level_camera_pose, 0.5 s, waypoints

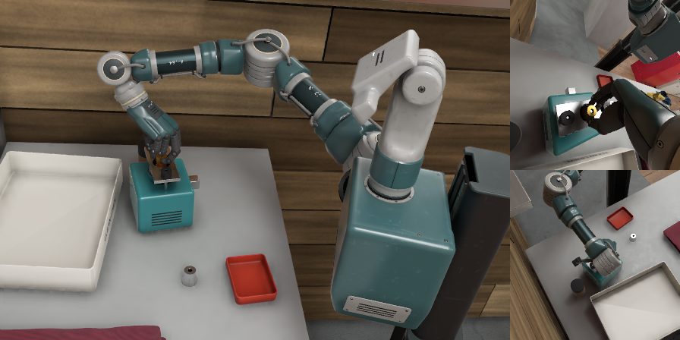R -129 781 1081, 1 100 -2, 92 -2 -38, 16, tips 14 29 124, 24 61 125, 6 58 125, -10 41 58, -21 40 52. Base. Camera 953, 6 59 80, 99 -11 0
R468695520501600498592498462016t500500500i500500500m500500500r500500500l500500500 B500500500

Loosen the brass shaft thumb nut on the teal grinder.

R468696522500600499577500564001t503515496i499493498m499493497r500501498l500501499
